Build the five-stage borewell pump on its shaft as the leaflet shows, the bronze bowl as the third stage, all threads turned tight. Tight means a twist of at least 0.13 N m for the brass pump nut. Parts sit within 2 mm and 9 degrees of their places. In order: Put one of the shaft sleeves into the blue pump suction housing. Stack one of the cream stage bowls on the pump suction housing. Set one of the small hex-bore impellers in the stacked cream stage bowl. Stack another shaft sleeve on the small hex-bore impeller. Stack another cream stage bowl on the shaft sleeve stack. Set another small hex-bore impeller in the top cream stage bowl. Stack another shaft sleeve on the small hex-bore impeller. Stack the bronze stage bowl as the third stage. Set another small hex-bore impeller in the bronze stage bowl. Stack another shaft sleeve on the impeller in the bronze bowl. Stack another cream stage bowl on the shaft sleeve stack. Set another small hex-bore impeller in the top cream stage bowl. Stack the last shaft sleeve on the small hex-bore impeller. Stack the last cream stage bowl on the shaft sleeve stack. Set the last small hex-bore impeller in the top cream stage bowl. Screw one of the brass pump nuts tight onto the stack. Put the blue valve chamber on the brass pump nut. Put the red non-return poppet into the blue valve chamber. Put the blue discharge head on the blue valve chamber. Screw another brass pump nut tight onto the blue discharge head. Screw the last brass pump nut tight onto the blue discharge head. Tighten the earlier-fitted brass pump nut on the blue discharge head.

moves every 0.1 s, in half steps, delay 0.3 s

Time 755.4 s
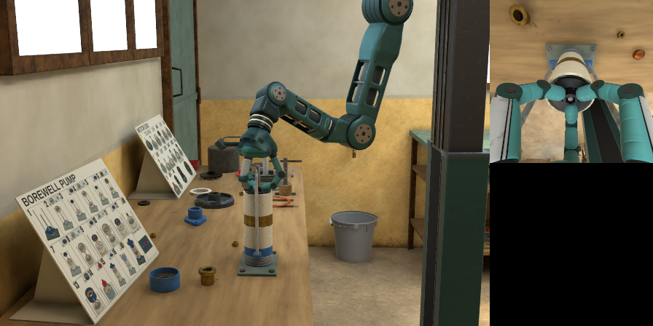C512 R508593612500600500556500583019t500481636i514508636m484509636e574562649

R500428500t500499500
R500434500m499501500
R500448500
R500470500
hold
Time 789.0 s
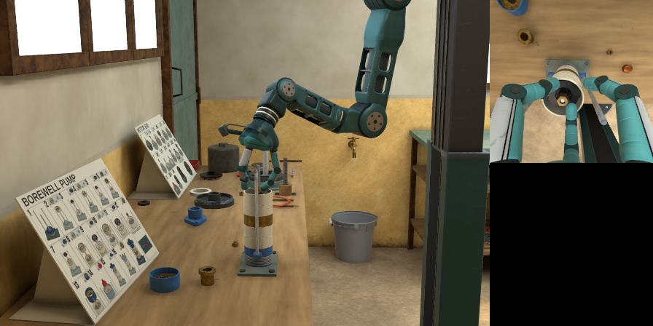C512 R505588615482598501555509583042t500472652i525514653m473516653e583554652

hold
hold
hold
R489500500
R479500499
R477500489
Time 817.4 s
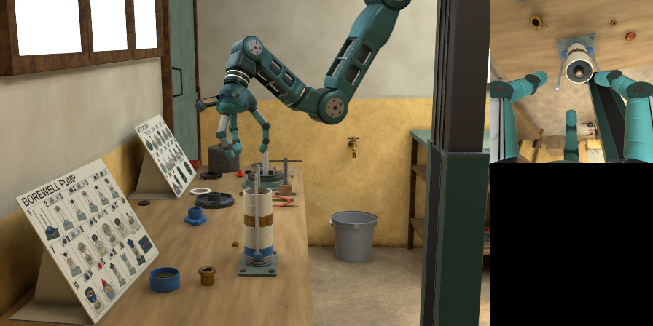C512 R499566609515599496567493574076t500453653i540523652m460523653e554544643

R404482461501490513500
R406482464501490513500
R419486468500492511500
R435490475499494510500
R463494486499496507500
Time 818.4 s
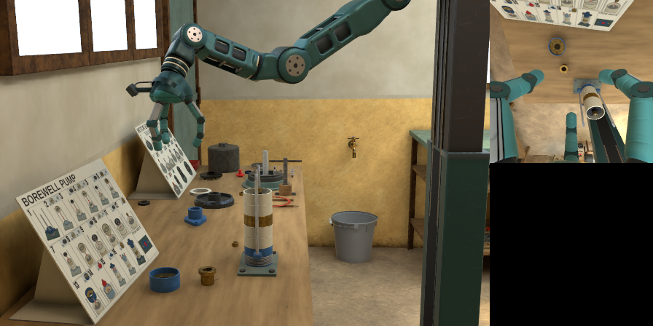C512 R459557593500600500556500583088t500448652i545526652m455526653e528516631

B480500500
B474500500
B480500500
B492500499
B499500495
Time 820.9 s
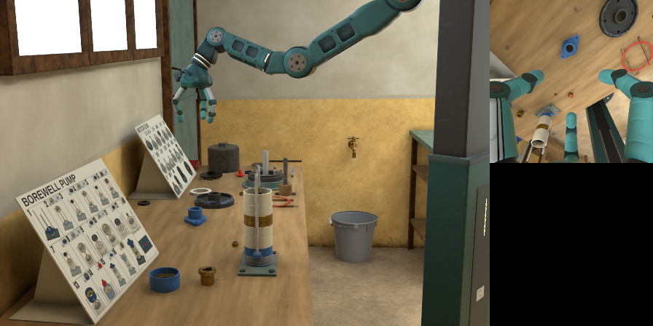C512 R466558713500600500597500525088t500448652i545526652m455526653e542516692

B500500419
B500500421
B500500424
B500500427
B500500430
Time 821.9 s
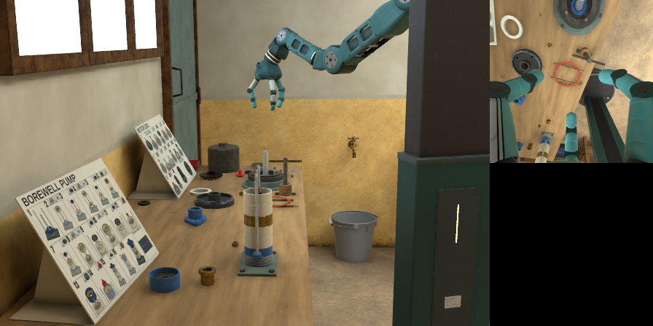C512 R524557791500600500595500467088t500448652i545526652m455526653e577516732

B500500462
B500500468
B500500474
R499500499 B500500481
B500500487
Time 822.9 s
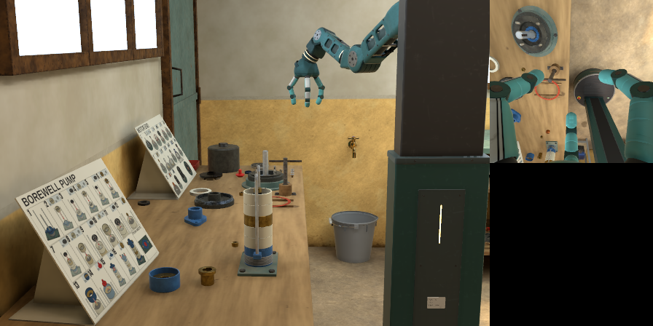C512 R557557810500600500585500447088t500448652i545526652m455526653e597516742

hold
hold
B496500500
B488500500
B478500499
B469500499
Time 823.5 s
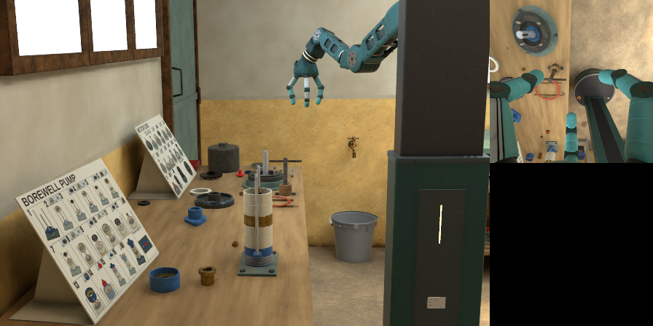C512 R557557810500600500585500447088t500448652i545526652m455526653e597516741

B460500500
B452500500
B446500499
B441500499
B436500499
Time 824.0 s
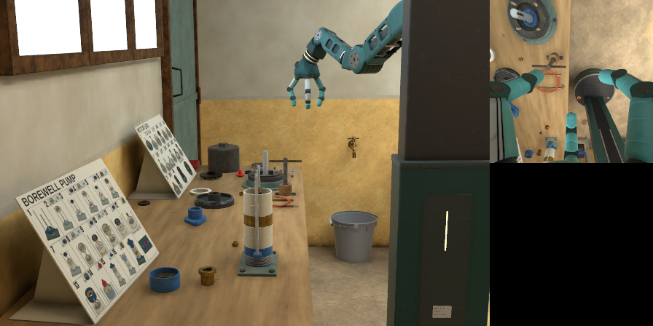C512 R556557794500600500585500447088t500448652i545526652m455526653e597516728

B433500499
B433500499
B433500500
B434500500
B437500499
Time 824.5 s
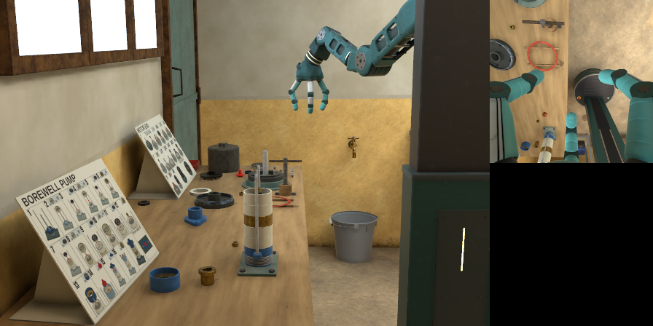C512 R555557760500600500584500447088t500448652i545526652m455526653e595516695

B442500499
B448500500
B455500500
B463500500
B472500499
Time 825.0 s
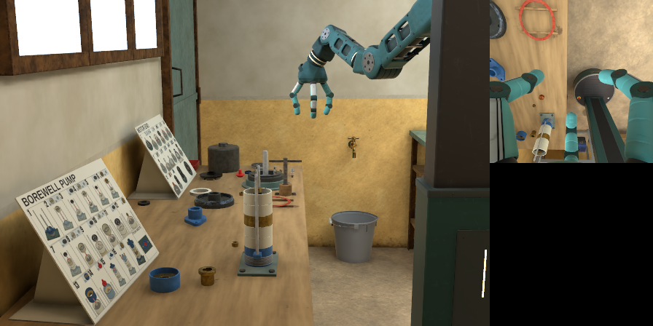C512 R554557725500600501584500446088t500448652i545526652m455526653e594516660

B481500500
B491500500
B498500503
B501500510
B501500520
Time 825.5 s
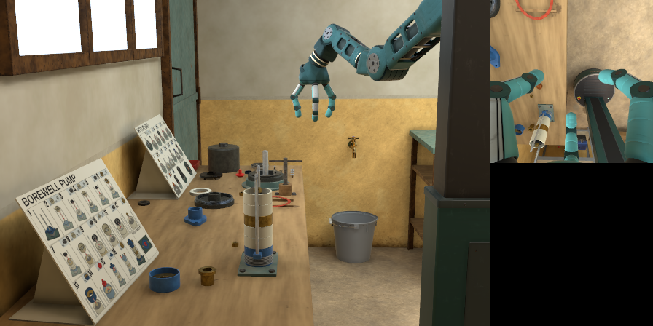C512 R553557709500600501584501446088t500448652i545526652m455526653e593516641

B500500529
R496498496 B500500537
B500500545
R497498497 B500500553
B500500560
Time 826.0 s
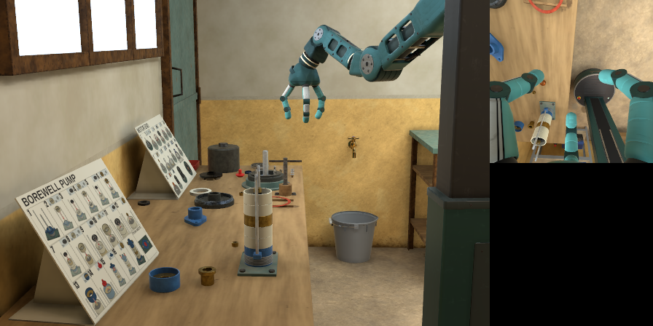C512 R543557705500600500588500452088t500448652i545526652m455526653e589516639

R500502500 B500500565
B500500569
B500500574
R499498499 B500500577
R499498499 B500500580
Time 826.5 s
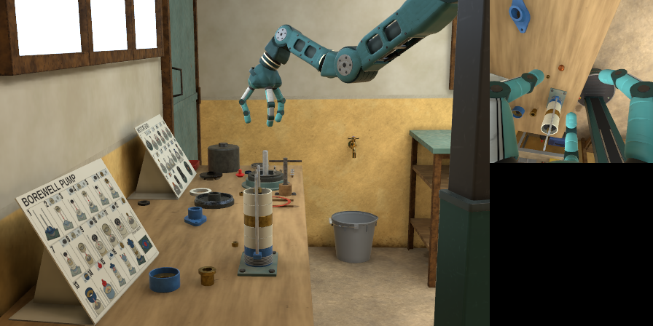C512 R512557684500600500596500473088t500448652i545526652m455526653e571516631

B500500581
B500500581
B500500580
B500500578
B500500574
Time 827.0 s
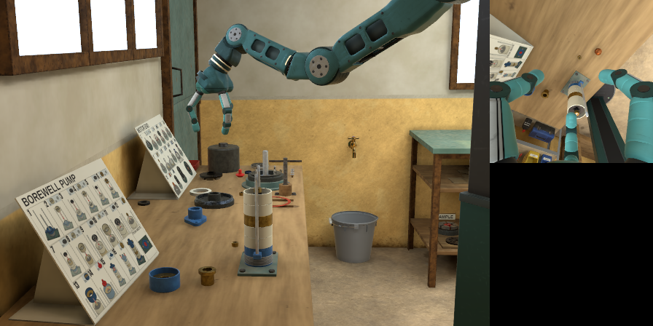C512 R478557646500600500600500502088t500448652i545526652m455526653e551516613

B500500570
B500500565
R501500501 B500500559
B500500553
B500500546
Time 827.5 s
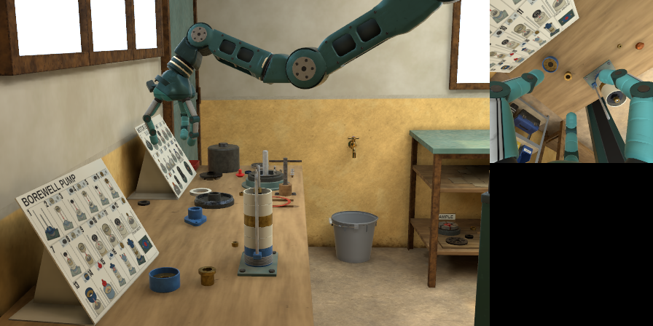C512 R459557606500600500596500528088t500448652i545526652m455526653e537516591

B500500537
R500500503 B500500529
B500500520
B500500511
R501500504
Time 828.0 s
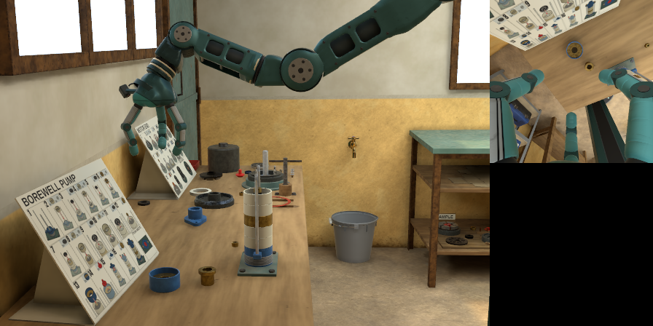C512 R452557572500600500588500547088t500448652i545526652m455526653e532516574

hold
hold
hold
hold
R502500521
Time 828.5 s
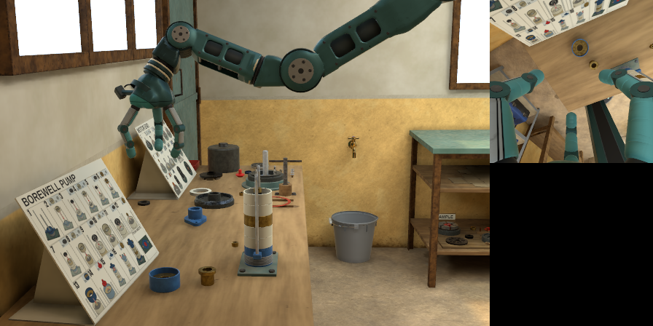C512 R452557568500600500587500550088t500448652i545526652m455526653e531516571

R502500544
R500498551
R500498545
R500500525
hold
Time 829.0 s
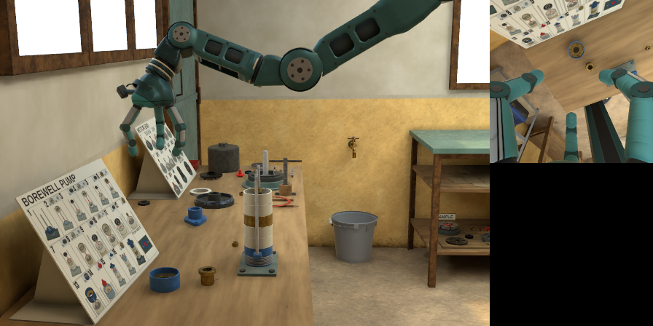C512 R452557574500600500587500549088t500448652i545526652m455526653e531516573

hold
hold
hold
hold
R501502501
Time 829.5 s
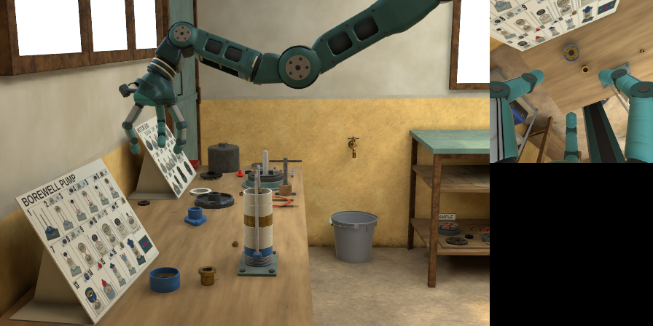C512 R452557578500600500587500549088t500448652i545526652m455526653e531515577

R501508501e499506501
R500518500e499516501
R500528500e497528500
R500538500e499536501
R500544500e500538500
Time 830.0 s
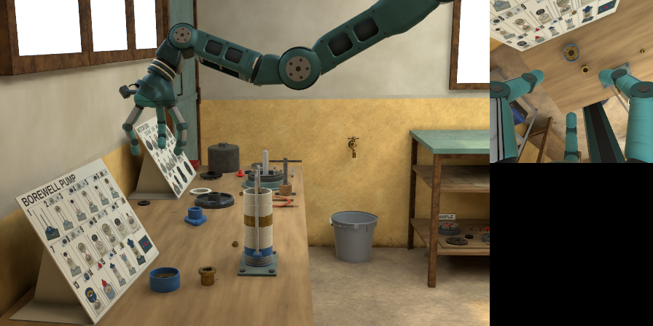C512 R452559579500600500587500549088t500448652i545526652m455526653e531516577

R500544500e500536500
R500538500e500534500
R500534500500500500500e499534501
R500536500e499536501
R500534500e499538501
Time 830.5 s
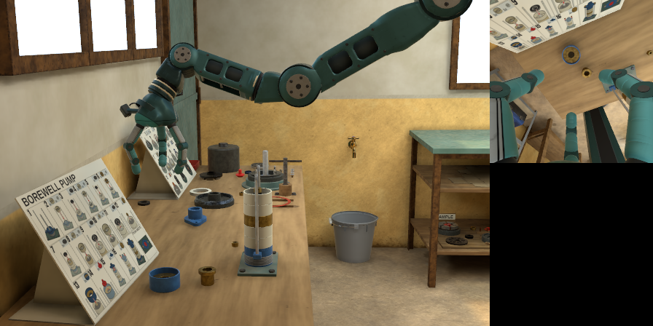C512 R452570579500600500587500549088t500448652i545526652m455526653e531525577

R500536500e500538500
R500538500e500536500
R500534500e500534500
R500532500e499536501
R500538500e499538501
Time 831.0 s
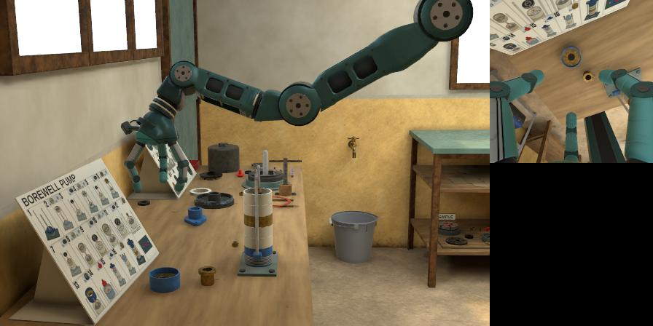C512 R452580579500600500587500549088t500448652i545526652m455526653e531535577

R500540500e500538500
R500538500e500538500
R500536500e500538500
R500538500e500538500
R500536500e500538500
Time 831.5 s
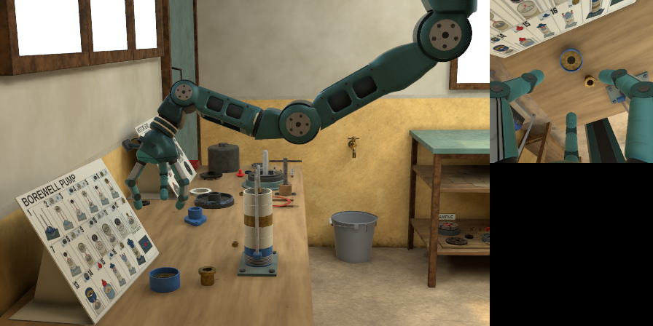C512 R452590579500600500587500549088t500448652i545526652m455526653e531545577

R500538500e500538500
R500536500e500538500
R501538501e500538500
R501538501e500538500
R500538500e500538500
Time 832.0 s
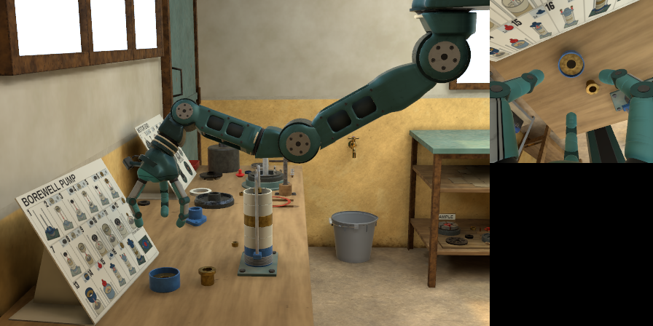C512 R452600579500600500587500549088t500448652i545526652m455526653e531555577

R500538500e499538499
R500536500e500538500
R500534500e499536501
R500530500e497534500
R500520500e497530500
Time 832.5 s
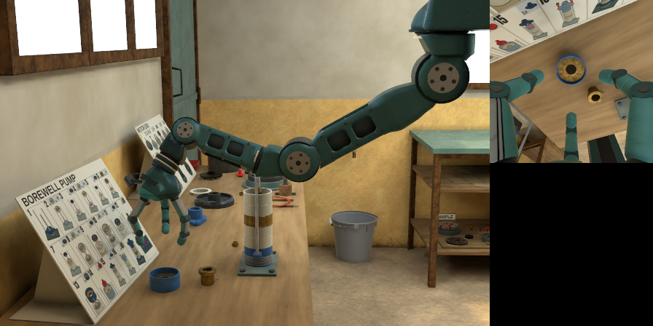C512 R452611579500600500587500549088t500448652i545526652m455526653e531566577

R500510500
hold
hold
hold
R501506499
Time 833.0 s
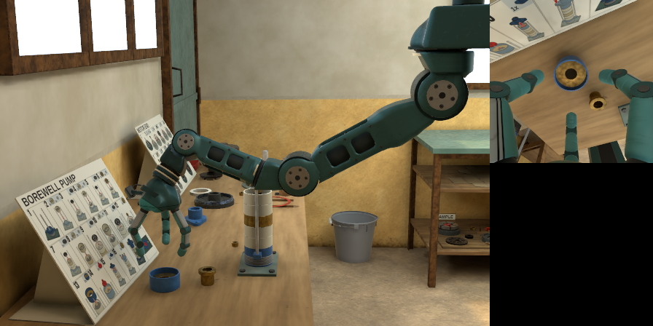C512 R452616579500600500587500549088t500448652i545526652m455526653e531574577

R501530499
R501554499
R501564501
R500560500
R500546500
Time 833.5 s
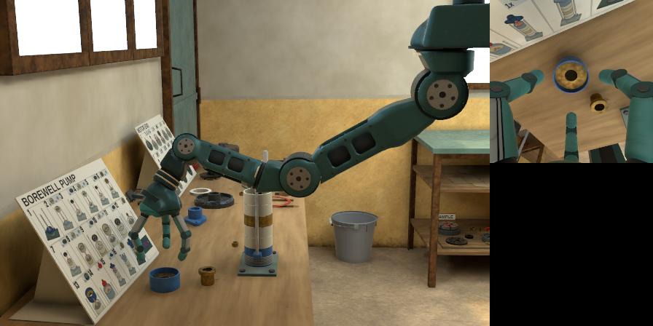C512 R452621578500600500587500549088t500448652i545526652m455526653e531575576

R500532500
R500518500
hold
hold
hold
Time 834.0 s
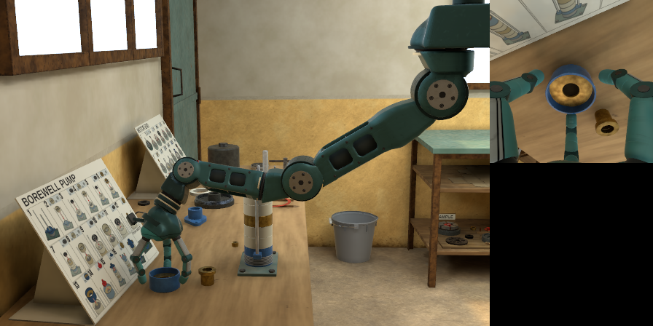C512 R452634578500600500587500549088t500448652i545526652m455526653e533577576

Rt500505500i496497500m504498500
hold
Rt500505500m504498500
Rt500505500i496498500m504497500
Rt500505500i496498500m504497500
Rt500505500i496498500m504497500
Rt500505500i496498500m505497500
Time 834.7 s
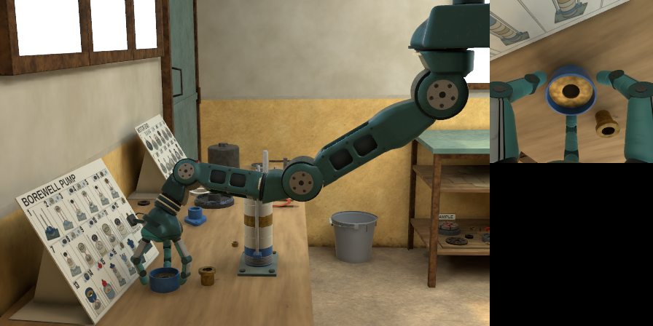C512 R452634578500600500587500549080t500453653i542524652m458524653e533577576

Rt500501500i496498500
Ri496498500m500500499
R501500501t500503499m504498499
Rt500510498i490494498m512493497
Rt500516496i483490495m519489495
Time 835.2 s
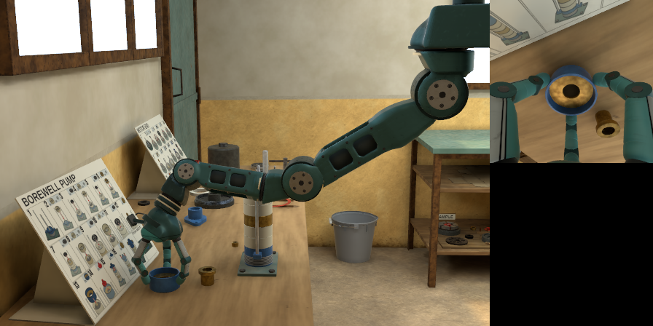C512 R452634578500600500587500549070t500457653i537521653m462522653e533577576

Rt500518496i481489494m521487494
hold
R500482500
R501450499500502500500i481489494
R503422486
R508412463500498500500
R517420440500496500500
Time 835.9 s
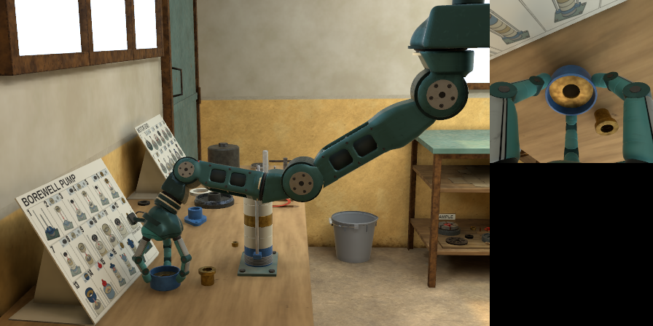C512 R452631579500600500587500549066t500459652i535520652m464521652e533577576

R522436423500492500500
R525448412500490497500
R528452409500490497500
R528452409500488500500
R529454411500488500500
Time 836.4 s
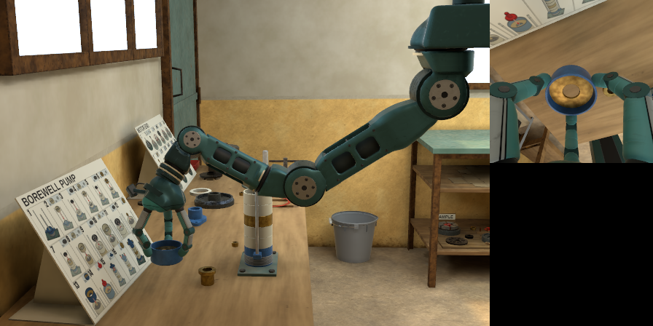C512 R456612564499600500585501553066t500459652i535520652m464521652e533578571

R532452411499488499500
R532452411499488499500
R533452412500488500500
R533452412500488500500
R535452414499488499500
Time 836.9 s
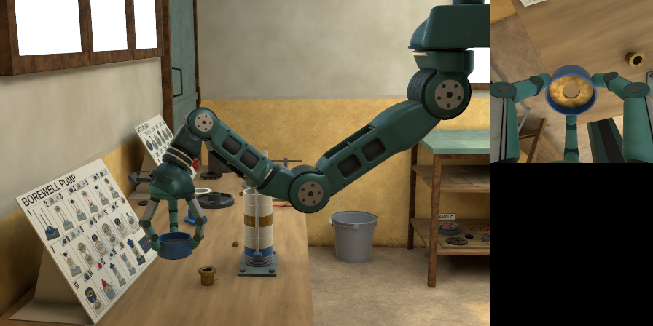C512 R464599539500600500579500561066t500459652i535520652m464521652e533578558

R535454414499488499500
R536454415500488500500
R538452413500486500500m520487494
R539452415500486500500m520487494
R539452418500488500500m520487494
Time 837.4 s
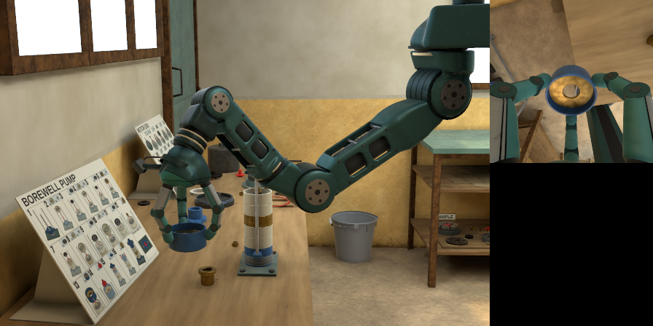C512 R474586515500600500571500570066t500459652i535520652m464521652e533574544

R540452416499488499500m519487494
R540452416499488499500m519487494
R542452418500488500500m519487494
R543452419500488500500m519487494
R539456426500490500500m519487494
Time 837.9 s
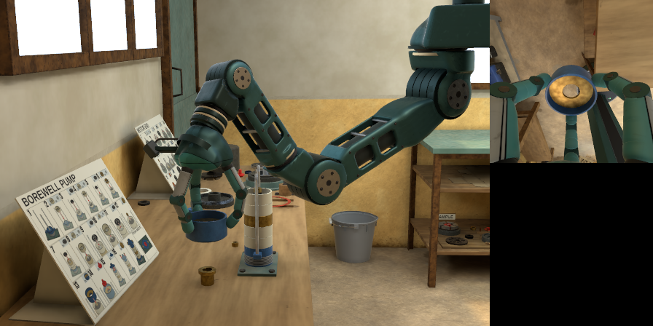C512 R485574492500600500562500578066t500459652i535520652m464521652e534566529

R534462438500492500500m519487494
R524474459497494500500m519487494
R511488483m519487494
R501496499m519487494
Ri481488494m519487494
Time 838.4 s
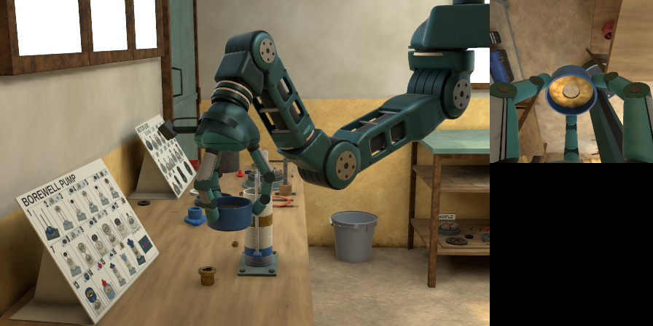C512 R495563472500600500554499584066t500459652i535520652m464521652e538555514

Ri481488494m519487494
Ri481488494m519487494 B496500498
Ri481488494m519486494 B483500491
Ri481488494m519486494 B467501482
R510496496501500501500i481488494m519486494 B457501476
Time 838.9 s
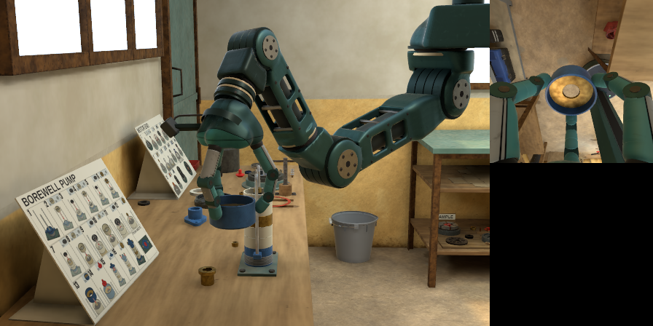C512 R496562471500600499554500584066t500459652i535520652m464521652e539554513

R513494496i481488494m519486494 B455501477
Ri481488494m519486494 B462501480
Ri481488494m519486494 B477500487
Ri481488494m519486494 B492500494
Ri481488494m519486494 B500500492
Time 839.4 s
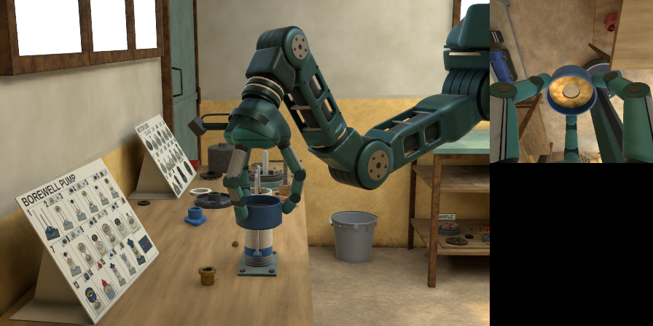C512 R506562469500600500559500581066t500459652i535520652m464521652e551554509

Ri481488494m519486494 B502500483
R503496500i481488494m519486494 B501500473
R504494499i481488494m519486494 B500500464
R503496500i481488494m519486494 B500500456
R499498504i481488494m519486494 B500500448
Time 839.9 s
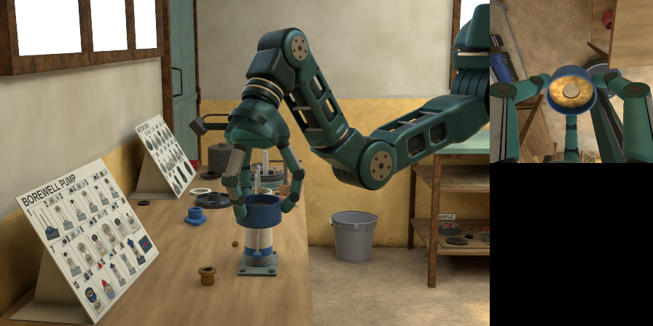C512 R505562474500600500564500577066t500459652i535520652m464521652e554554510

Ri481488494m519486494 B500500441
Ri481488494m519486494 B500500435
Ri481488494m519486494 B500500430
Rm519486494 B500500425
R501498501m519486494 B500500422
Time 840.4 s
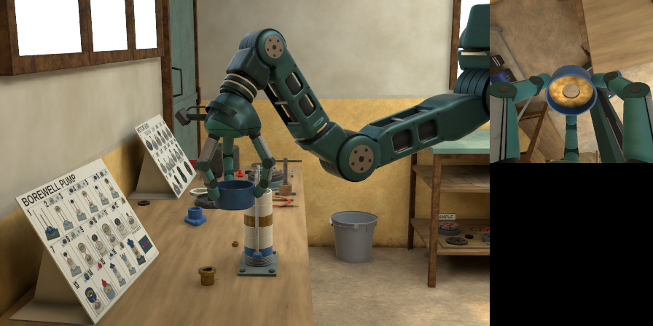C512 R495562501500600500577500563066t500459652i535520652m464521652e550554526

Ri481488493m519486494 B500500420
Ri481488493m518486494 B500500420
Ri481488493m518486494 B500500420
R503496500i482488494m518485494 B500500422
Ri482488494m518485494 B500500424
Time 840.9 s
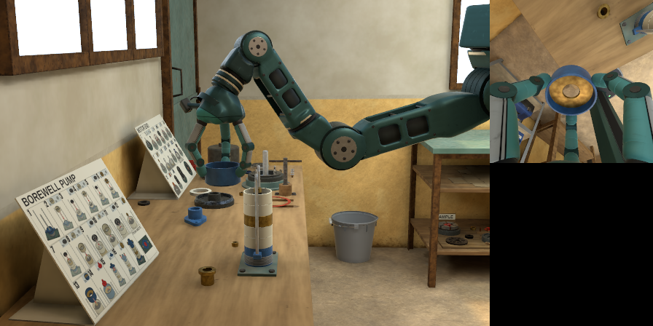C512 R489562545500600500592500538066t500459652i535520652m464521652e549554552

Ri482488494m518485494 B500500428
Ri482488494m518485494 B500500433
Ri482488494m518485494 B500500439
Ri482488494m518485494 B500500446
R500498497i482488494m518485494 B500500453
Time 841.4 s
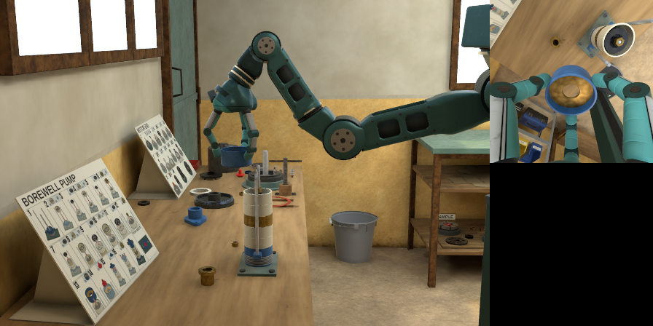C512 R497562588500600500599500510066t500459652i535520652m463521652e556554578

R500498497i482488494m518485494 B500500461
R500498497i482488494m518485494 B500500470
Ri482488494m518485494 B500500479
R500498497i482488494m518485494 B500500489
Ri482488494m518485494
